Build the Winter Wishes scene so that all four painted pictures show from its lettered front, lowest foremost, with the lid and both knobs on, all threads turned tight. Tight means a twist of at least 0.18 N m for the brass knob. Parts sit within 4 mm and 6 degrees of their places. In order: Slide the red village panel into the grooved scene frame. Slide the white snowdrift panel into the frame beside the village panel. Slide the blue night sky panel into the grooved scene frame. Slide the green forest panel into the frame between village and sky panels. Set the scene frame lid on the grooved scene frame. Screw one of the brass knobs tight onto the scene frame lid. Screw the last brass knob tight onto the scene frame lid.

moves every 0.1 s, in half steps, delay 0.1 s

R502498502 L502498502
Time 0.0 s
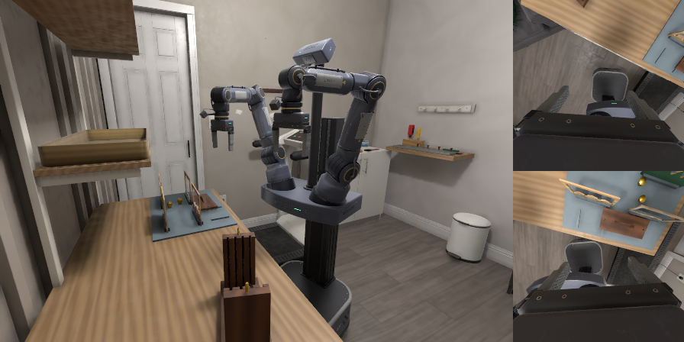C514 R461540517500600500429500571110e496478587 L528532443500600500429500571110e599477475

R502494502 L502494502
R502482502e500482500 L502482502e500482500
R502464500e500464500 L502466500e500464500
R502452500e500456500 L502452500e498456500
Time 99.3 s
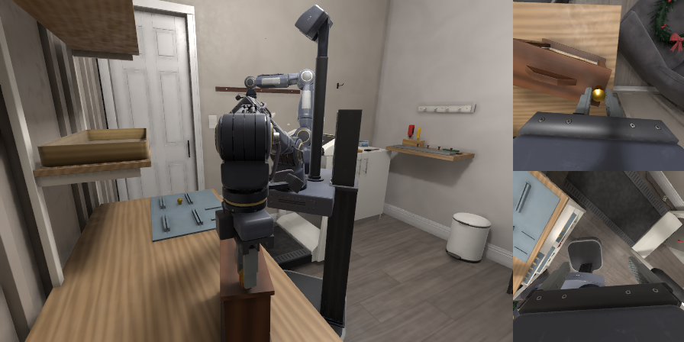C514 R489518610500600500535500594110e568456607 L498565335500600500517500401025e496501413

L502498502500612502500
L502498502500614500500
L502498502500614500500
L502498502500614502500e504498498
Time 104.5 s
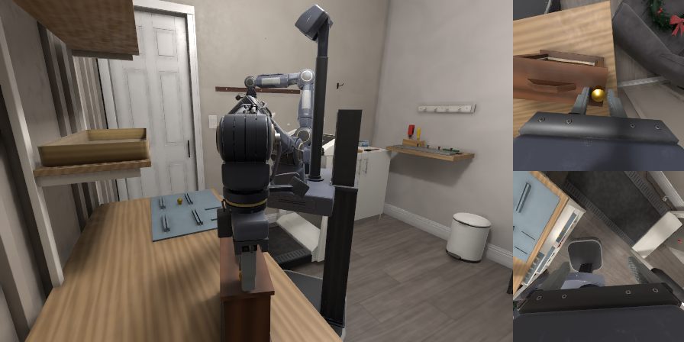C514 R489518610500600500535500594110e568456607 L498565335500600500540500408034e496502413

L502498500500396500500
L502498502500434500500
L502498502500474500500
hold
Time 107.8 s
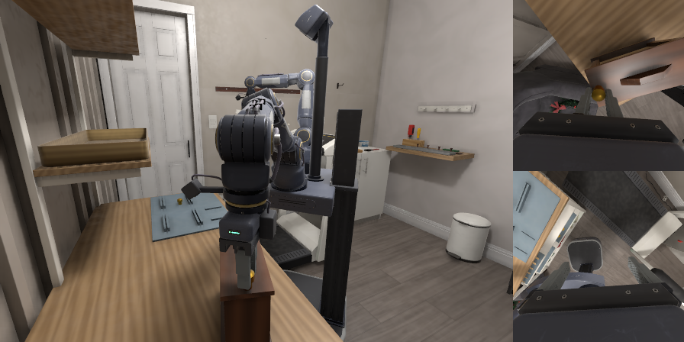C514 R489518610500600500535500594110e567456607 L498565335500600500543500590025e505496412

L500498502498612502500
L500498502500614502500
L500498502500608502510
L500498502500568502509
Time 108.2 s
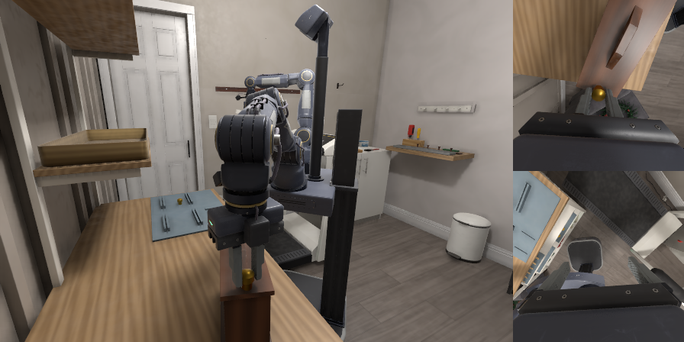C514 R489518610500600500535500594110e567456607 L498565335500600500595500531025e508495412

hold
hold
L504498502498492500500e492498502
L504498502500454500500e488502503
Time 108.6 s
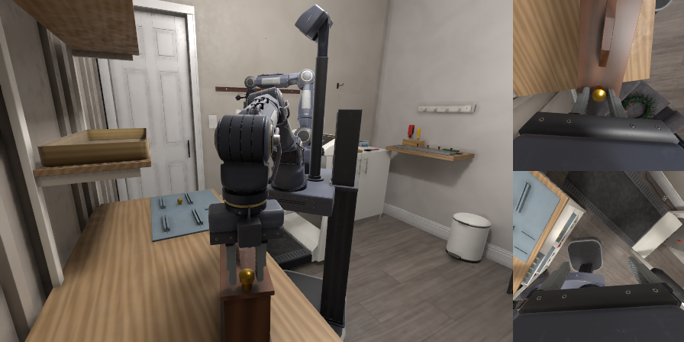C514 R489518610500600500535500594110e568456607 L498565335500600500598500522034e508495412

L500498502500412500500
L502498500500392500500
L502498502500386500500
L502498502500386500500
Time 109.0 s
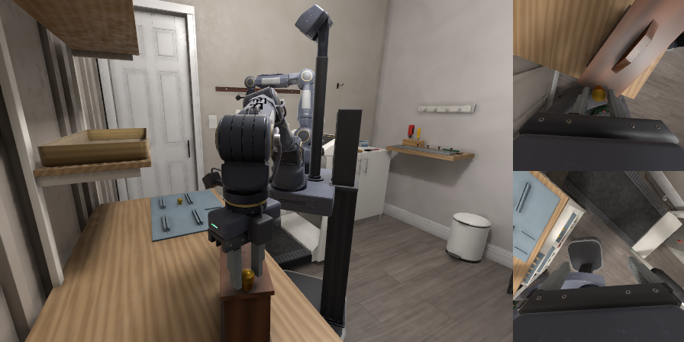C514 R489518610500600500535500594110e568456607 L498565335499600500558500582034e505496412

L502498502500388500500
L502500502502386500500
L502500502502386500500
L502498502500386500500
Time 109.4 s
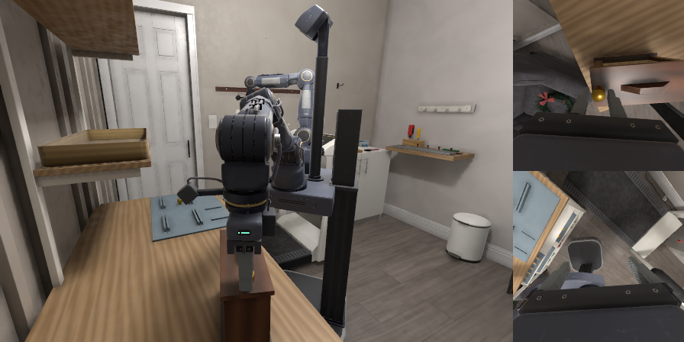C514 R489518610500600500535500594110e568456607 L498565335500600500480500598034e503497413

L500496502500386500500
L502496502500388500500
L502500502502386500500
L502498500500386500500
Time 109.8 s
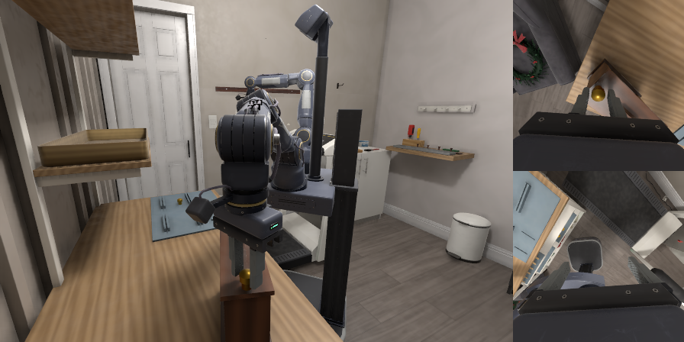C514 R489518610500600500535500594110e568456607 L498565335500600500413500550034e501498413

L502498500500388500500
L502498502500386500500e486510501
L502500502500386500500
L500498502500388500500
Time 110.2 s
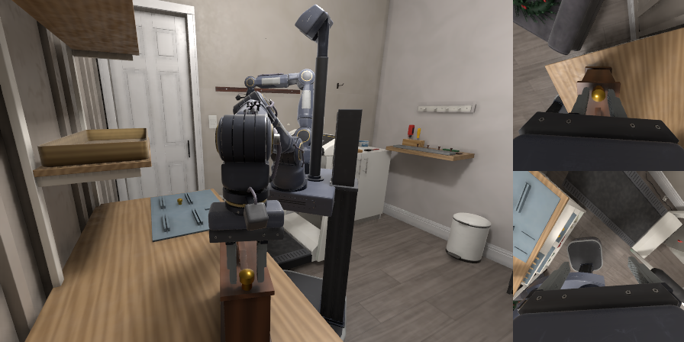C514 R489518610500600500535500594110e568456607 L498565335500600500405500469034e499499413

L502498502500388502500
L502498502500388502500
L502498502500388500500
L502498500502386500500
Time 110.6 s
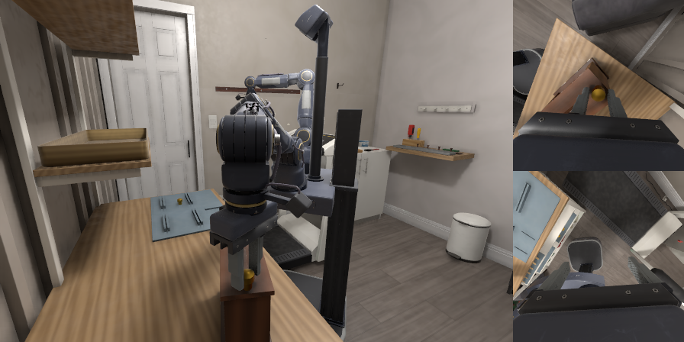C514 R489518610500600500535500594110e568456607 L498565335500600500458500409034e497500413

L502498500500386500500
L504498502500388500500
L502498502500386500500
L502498502500386500500e486514499
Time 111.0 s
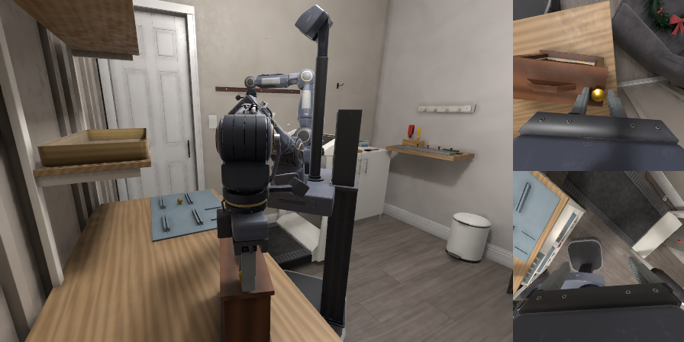C514 R489518610500600500535500594110e568456607 L498565335500600500539500408034e496501413

L502498502500394500500
L500498502500432500500
hold
hold
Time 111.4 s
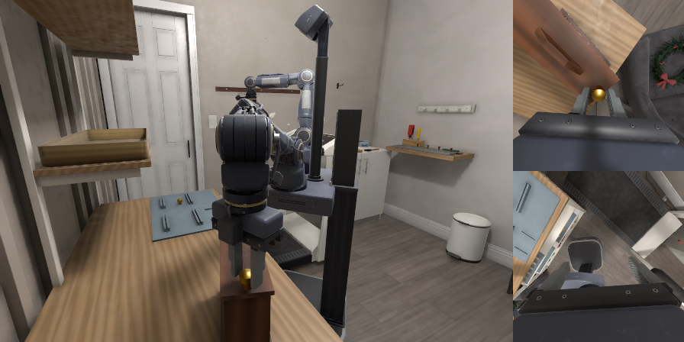C514 R489518610500600500535500594110e568456607 L498565335500600500579500439034e494503413

L502498500500500500466
hold
hold
hold
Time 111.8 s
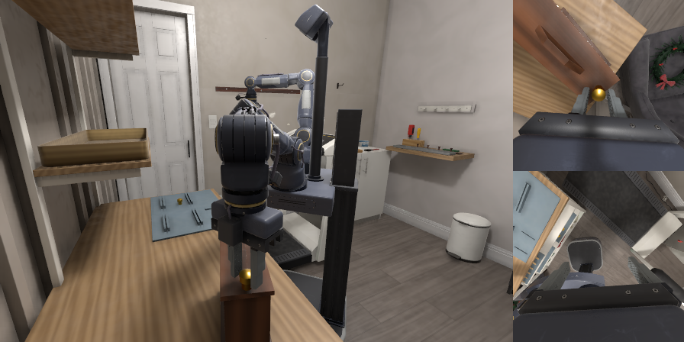C514 R489518610500600500535500594110e568456607 L498565335500600500579500439026e495503413

hold
hold
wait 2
L502498502500546502500
L502498502500592502500
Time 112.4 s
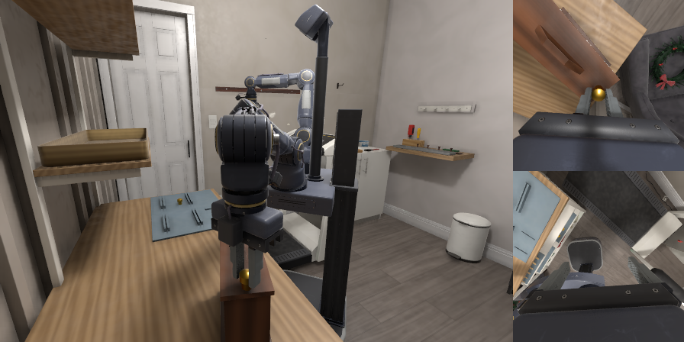C514 R489518610500600500535500594110e568456607 L498565335500600500571500430025e495503413

L502498502500612500500
L502498502500614500500
L502498502500612502500
L502498502500612502500
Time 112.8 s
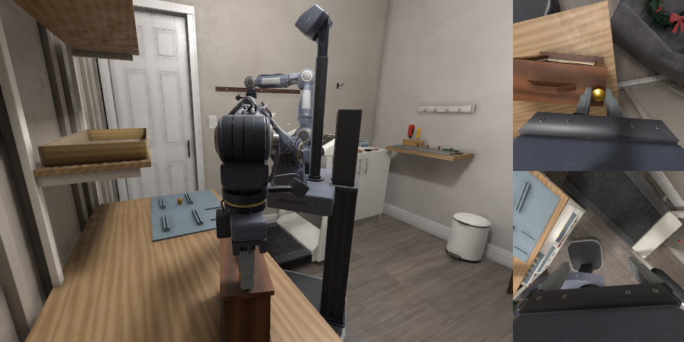C514 R489518610500600500535500594110e568456607 L498565335500600500496500400025e497501413

L502498502500612500500
L502498500500612500500
L502498500500614502500
L502498500498612502500e504496500
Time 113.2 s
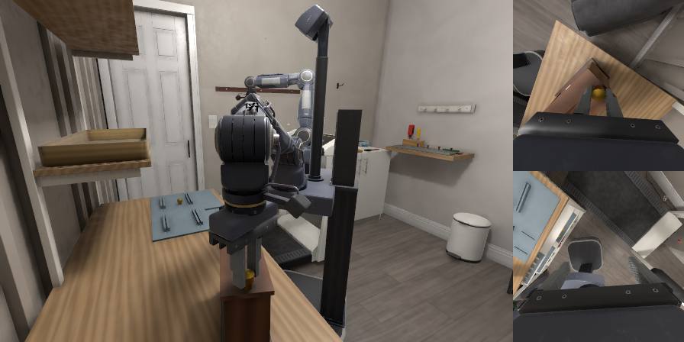C514 R489518610500600500535500594110e568456607 L498565335500600501423500436025e499500413

L502498500498612500500
L502498500498614500500
L502498500498614502500
L502498500498614502500
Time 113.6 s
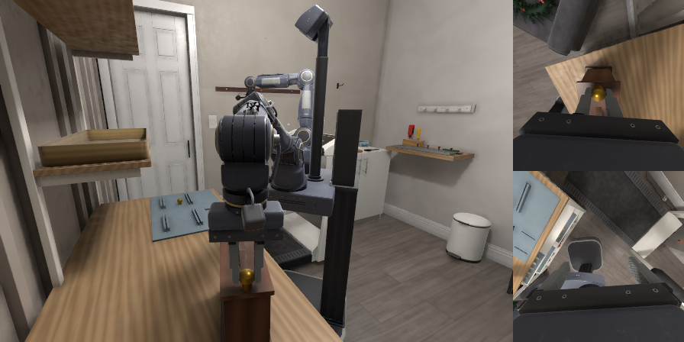C514 R489518610500600500535500594110e567456607 L498565335500600500401500513025e500499413

L502498500498616502500
L500498500500612500500
L500498500500614500500
L500498500500612502500
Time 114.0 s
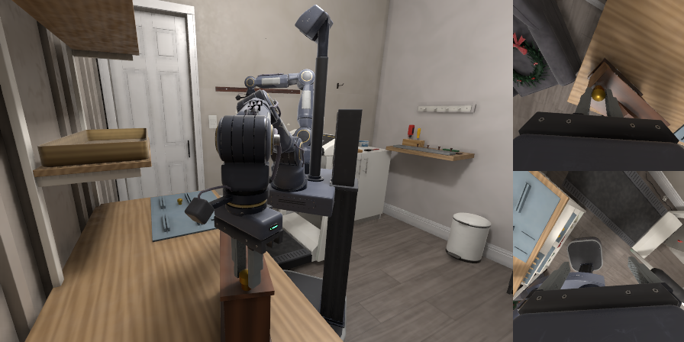C514 R489518610500600500535500594110e567456607 L498565335500600500444500583025e502498413

L500498500500612502500
L500498500498612502500
L500498502500614502500
L500498502500612502500e504496500
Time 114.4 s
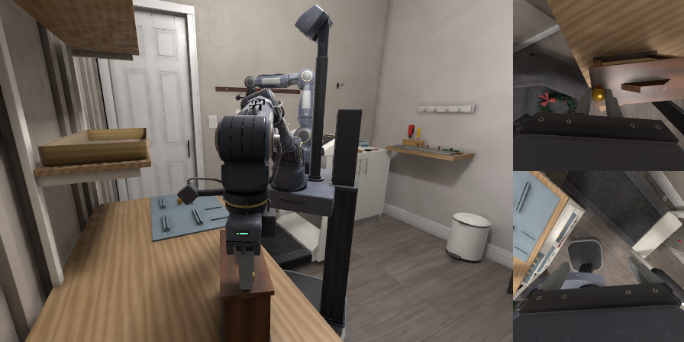C514 R489518610500600500535500594110e567456607 L498565335500600500524500597025e505496412

L500498502500612502500
L500498502500614502500
L500498502500614502500
L500498502500606502510
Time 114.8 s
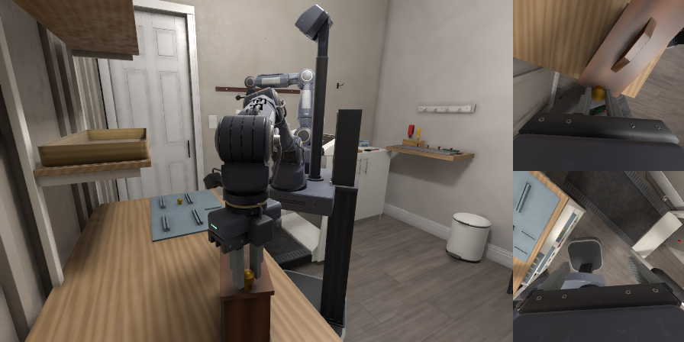C514 R489518610500600500535500594110e567456607 L498565335500600500588500548025e506496412

L500498502500566502509
hold
hold
L504498502500492500500
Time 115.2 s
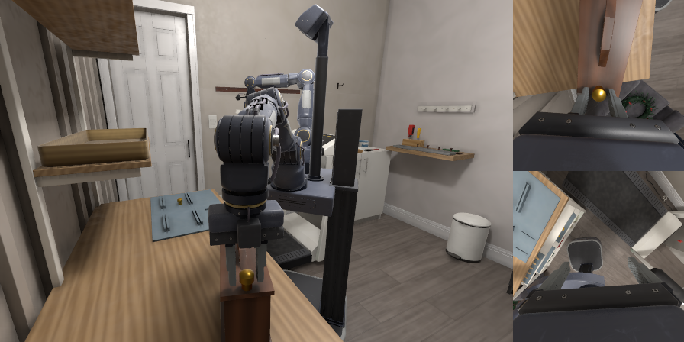C514 R489518610500600500535500594110e568456607 L498565335500600501598500520034e507496412

L504498502500454500500
L502498502500414500500
L500498502500392500500
L502500502500390500500
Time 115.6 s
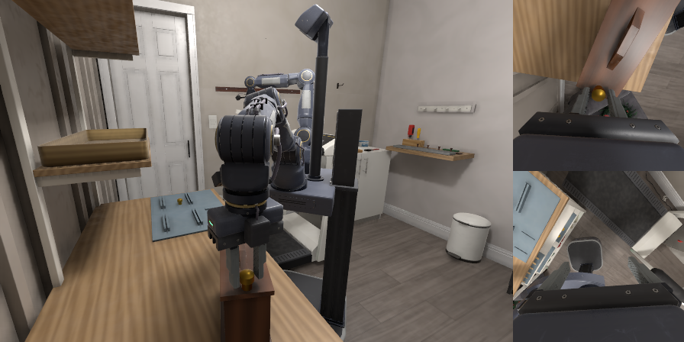C514 R489518610500600500535500594110e568456607 L498565335499600500575500566034e506496412

L502500502500388500500
L502498502500390500500
L502498502500390500500
L502498502500390500500
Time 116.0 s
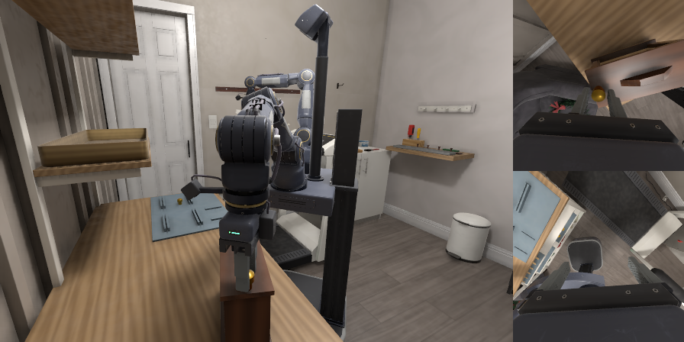C514 R489518610500600500535500594110e568456607 L498565335500600500503500600034e504496413

L502498502502388500500e484514499
L502498500502390500500
L500498500500388500500
L502498502500388500500
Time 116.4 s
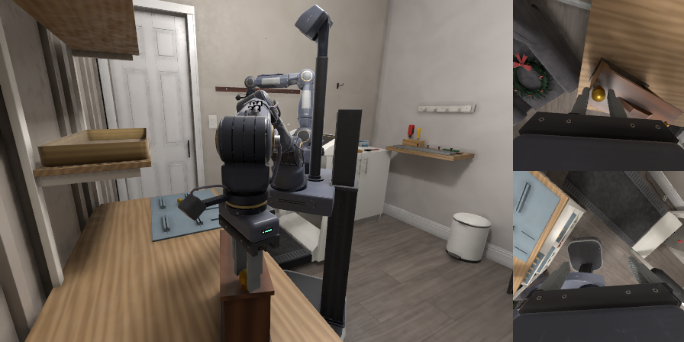C514 R489518610500600500535500594110e568456607 L498565335500600500428500569034e501498413

L504498502500390500500
L502498502500390500500
L500498502500388500500
L502498502502390500500
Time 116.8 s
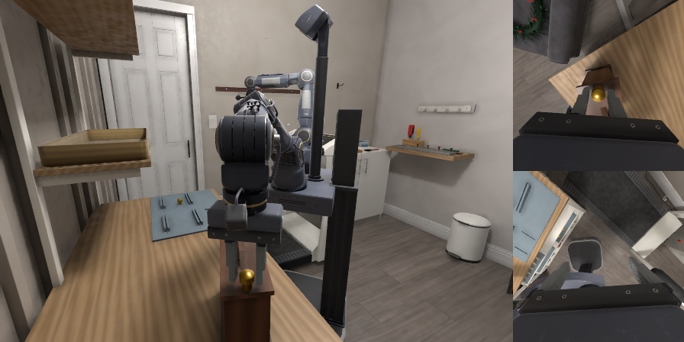C514 R489518610500600500535500594110e568456607 L498565335500600500400500495034e499499413

L502498502500390500500
L504498500500388500500
L502498502500388502500
L502498502500390500500
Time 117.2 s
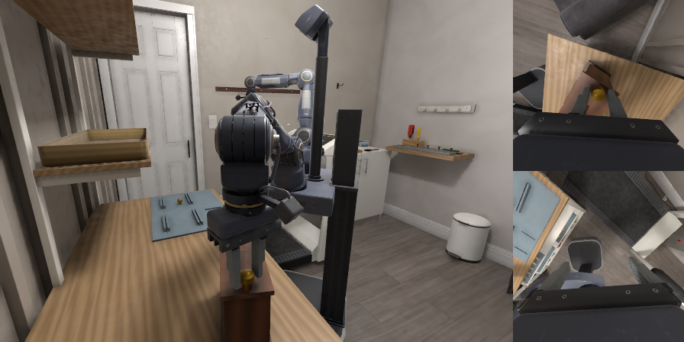C514 R489518610500600500535500594110e568456607 L498565335500600500435500424034e498500413

L500498502500388500500
L502498500500390500500e488512499
L502498500500390500500
L502498502500396500500
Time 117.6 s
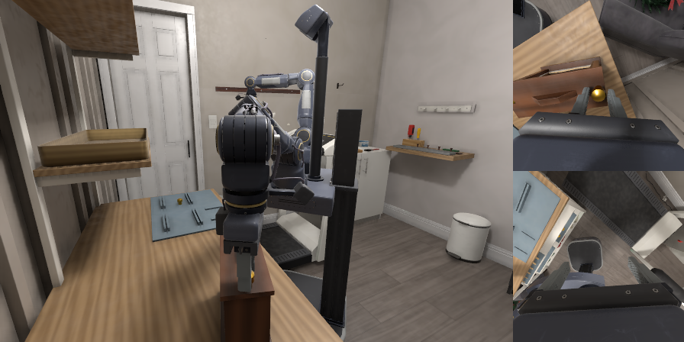C514 R489518610500600500535500594110e568456607 L498565335500600500512500401034e496502413

L502498502500436500500
L502498502500476500500
hold
L502498502500500502466
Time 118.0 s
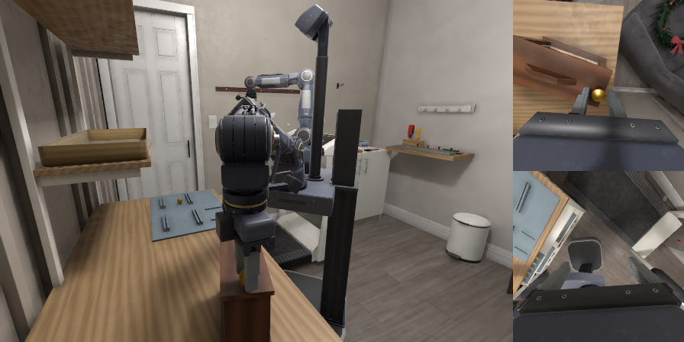C514 R489518610500600500535500594110e568456607 L498565335500600500540500408034e496502413

hold
hold
hold
hold
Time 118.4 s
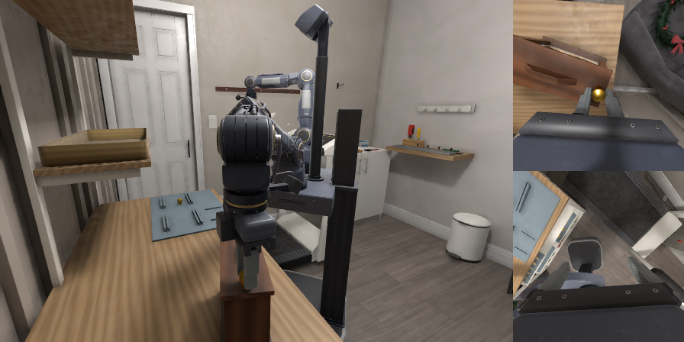C514 R489518610500600500535500594110e568456607 L498565335499600500540501408025e496502413

hold
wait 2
L502498502500546500500
L502498502498590500500
L502498502498608500500
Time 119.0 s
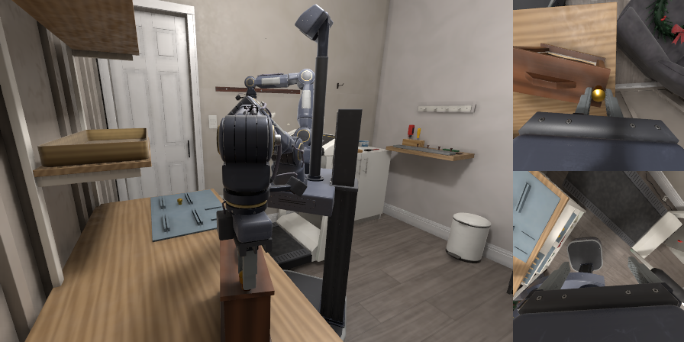C514 R489518610500600500535500594110e568456607 L498565335499600500509500400025e496501413

L502498502500606500500
L502498502500608500500
L502498502498610500500
L502498502498608500500e502498500
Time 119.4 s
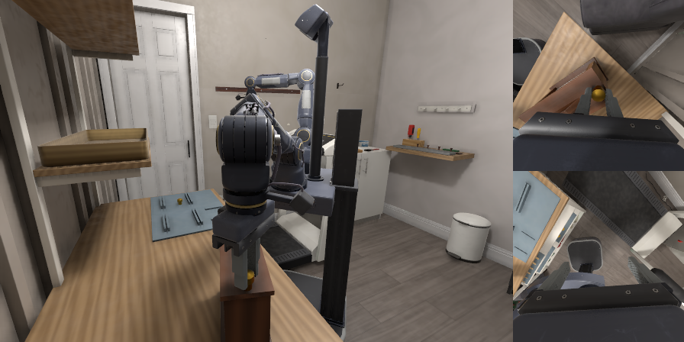C514 R489518610500600500535500594110e568456607 L498565335500600500436500424025e498500413

L502498502500610500500
L502498502500610500500
L502498502500610502500
L502498502500606502500
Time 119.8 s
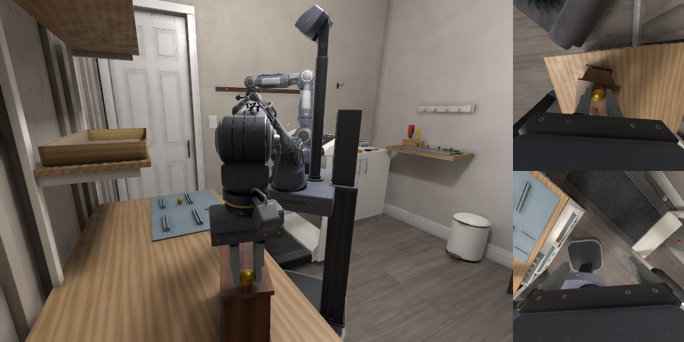C514 R489518610500600500535500594110e568456607 L498565335500600500400500493025e500499413

L502498502500608502500
L502498502500610502500
L502498502500608502500
L502498502500610502500
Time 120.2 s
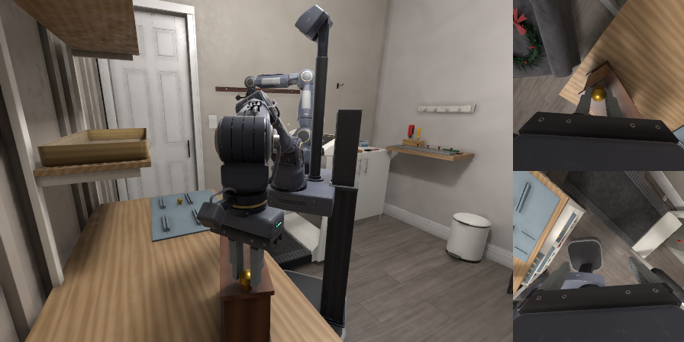C514 R489518610500600500535500594110e568456607 L498565335500600500425500567025e502498413

L502498502500608502500
L502498502500610502500
L502498502500610502500
L502498502500608502500e504498500
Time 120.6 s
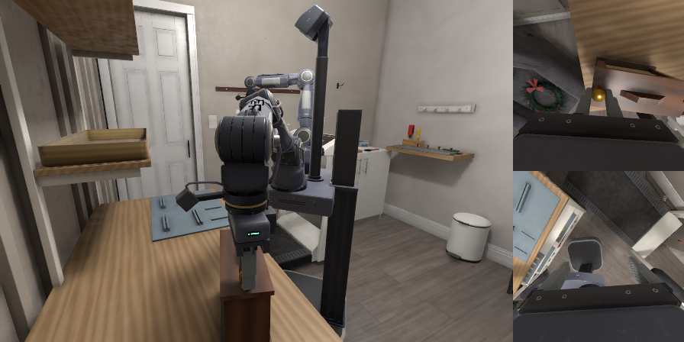C514 R489518610500600500535500594110e568456607 L498566335500600500496500600025e504497412

L502498502500606500500
L502498502498588500500
L502498502498568500500
L502498502500556500500
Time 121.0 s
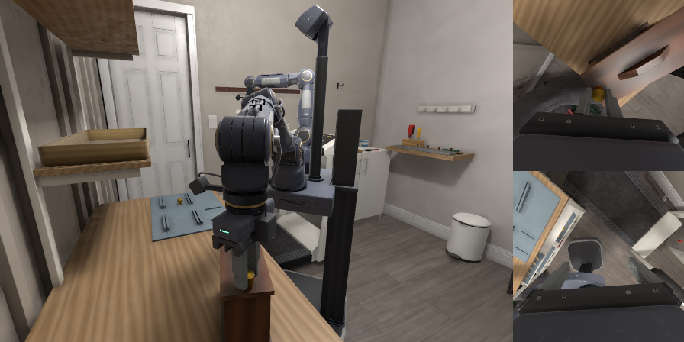C514 R489518610500600500535500594110e568456607 L498566335500600500556500583025e505496413

L500498502500552500500
L502498502500534500500
hold
hold
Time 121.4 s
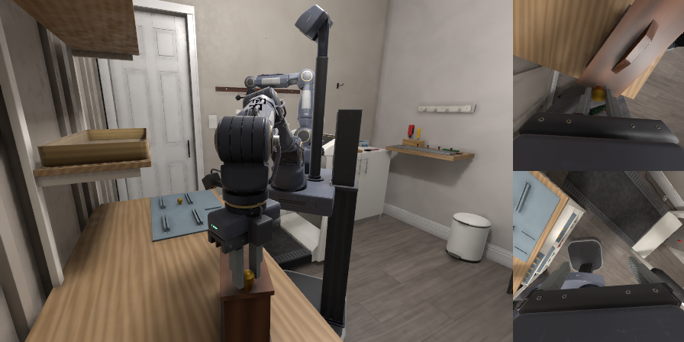C514 R489518610500600500535500594110e568456607 L498566335500600500574500567025e506496412

hold
L502498500500502500519
hold
hold
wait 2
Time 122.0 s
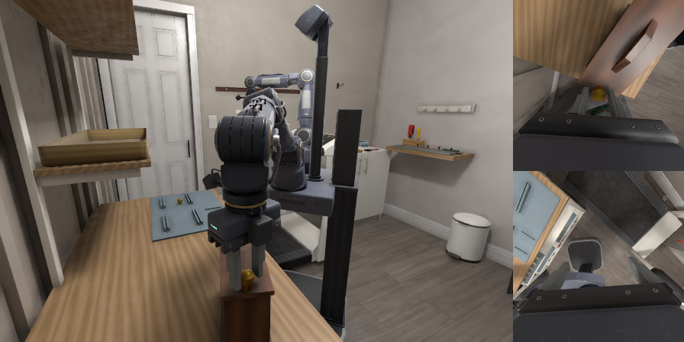C514 R489518610500600500535500594110e568456607 L498566335500600500575500566044e506496412

hold
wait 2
L502478502
L500456504500498502500
L497440512500490502500
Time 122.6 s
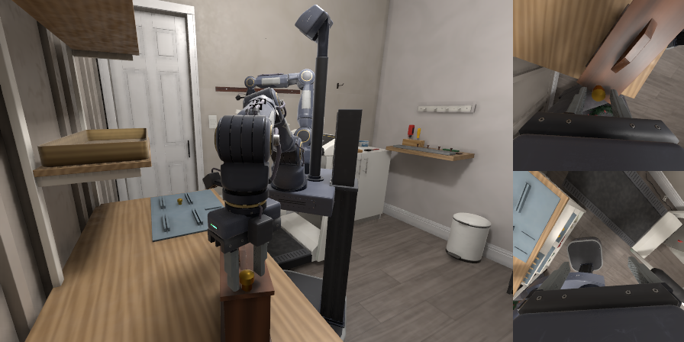C514 R489518610500600500535500594110e568456607 L498563335500600500575500566044e506495413

L493436526500482500500
L484440551500472500500
L475448577500464500500
L472462595500462500500
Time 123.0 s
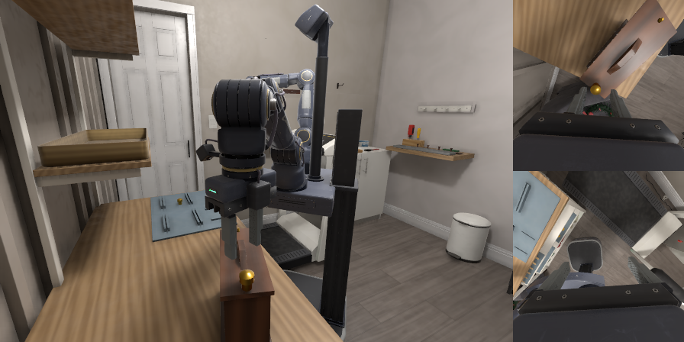C514 R489518610500600500535500594110e568456607 L495551343499600500563501577044e504482423

L474476603500462498500
L475488607502462500500
L477496607502462500500
L479502609502462500500
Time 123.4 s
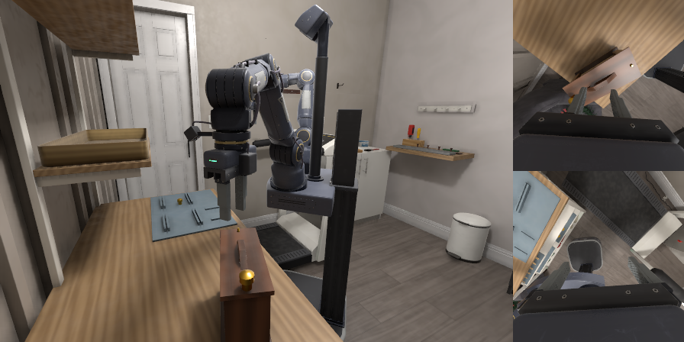C514 R489518610500600500535500594110e567456607 L489546364499600500539501592044e506466441

L481504611502462500500
L483508611502462500500
L485512611500462500500
L485516609500462500500
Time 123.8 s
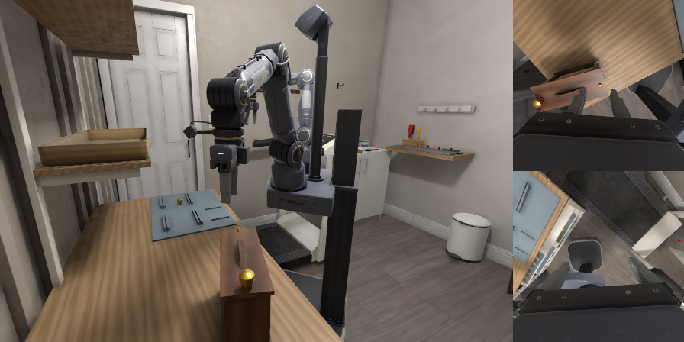C514 R489518610500600500535500594110e567456607 L485548388499600500512500599044e517457454

L483518609502462500500
L479520609502460500500
L480522605502462500500
L476524605502460500500
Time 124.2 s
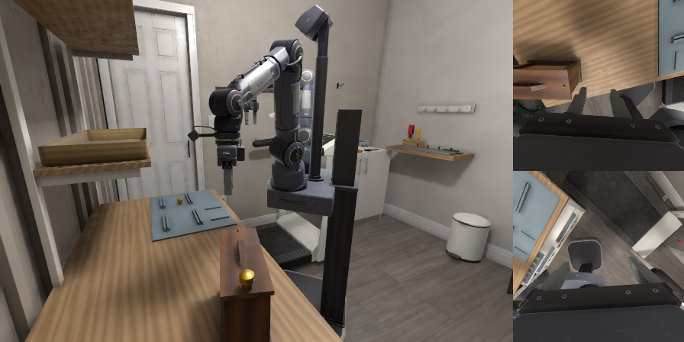C514 R489518610500600500535500594110e567456607 L480552411499600499484501599044e528454461

L472522603502460500500
L470522601502462500500
L466522601502462500500
L460520596500460500500
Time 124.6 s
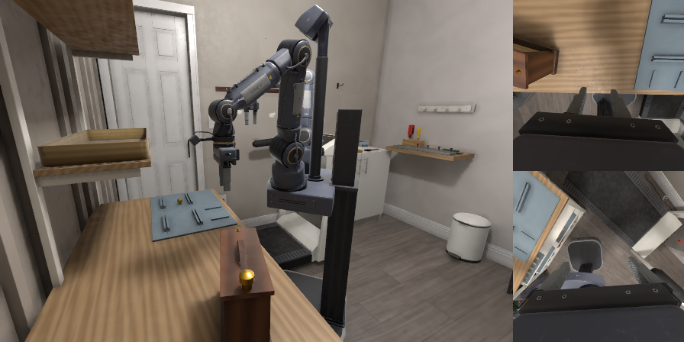C514 R489518610500600500535500594110e567456607 L474558433500600500457500590044e531453461

L456518594500460500500
L450518594502460500500
L446518590502462500500
L440518590502462502500
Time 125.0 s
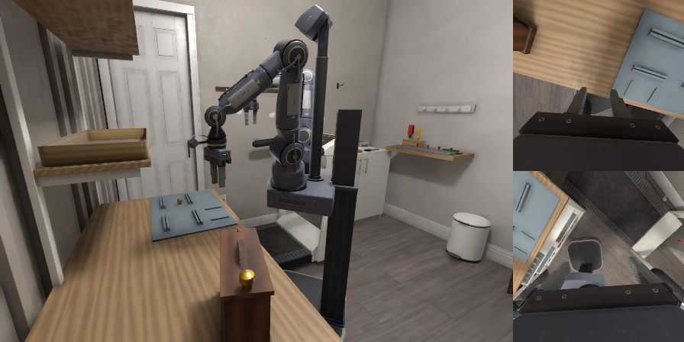C514 R489518610500600500535500594110e568456607 L464562453500600500433501574044e523455457

L438518587502462502500
L434518587502460500500
L432516583500460500500
L431516581500460502500
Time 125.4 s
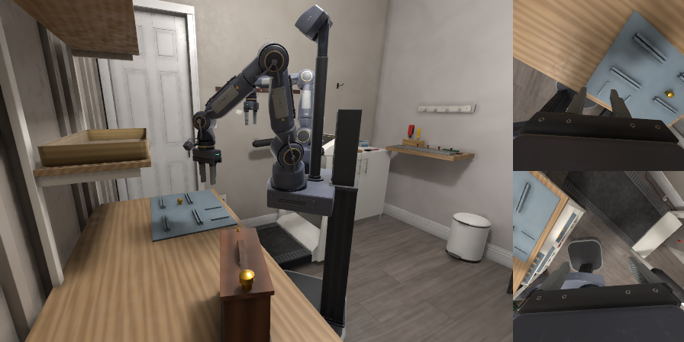C514 R489518610500600500535500594110e568456607 L450566471501600500415501553044e506459454

L429518581500462502500
L429518579502462502500
L427520579502462502500
L427522581500460500500
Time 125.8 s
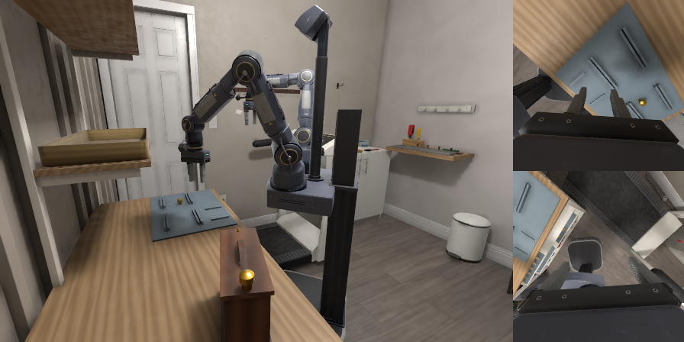C514 R489518610500600500535500594110e568456607 L434570489500600500404500527044e487466459

L429524577500462500500e420544545
L429526579500462502500e426546549
L433530577500462502500
L437538579500462502500
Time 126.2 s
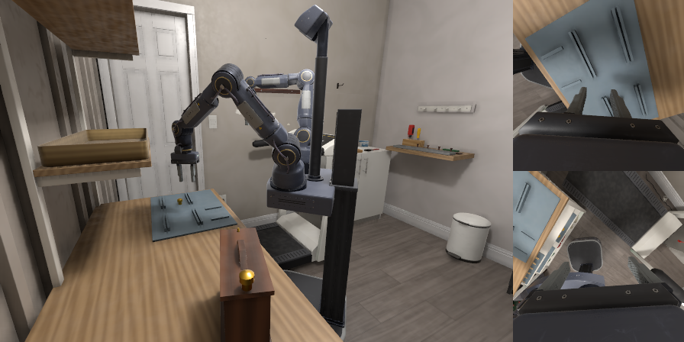C514 R489518610500600500535500594110e568456607 L418576506501600500400501499044e471476470

L441546578502462502500
L449554568502462502500
L457562560500464502500
L470560543500470502500
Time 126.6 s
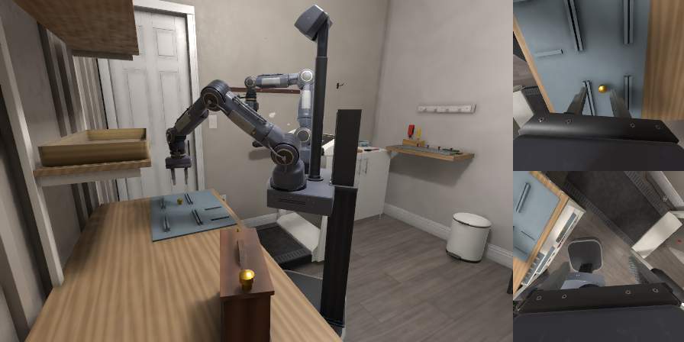C514 R489518610500600500535500594110e568456607 L406586522501600500404501471044e459488485

L483552525500478502500
L494536508500486502500
L500522502
L500514498502498500500
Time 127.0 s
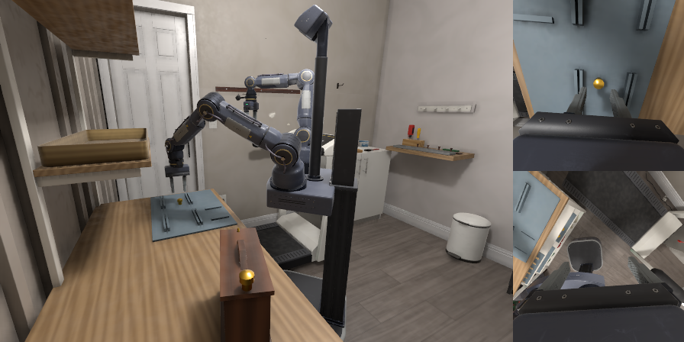C514 R489518610500600500535500594110e568456607 L402596527500600499409500458044e456494490

L500512498
hold
hold
hold
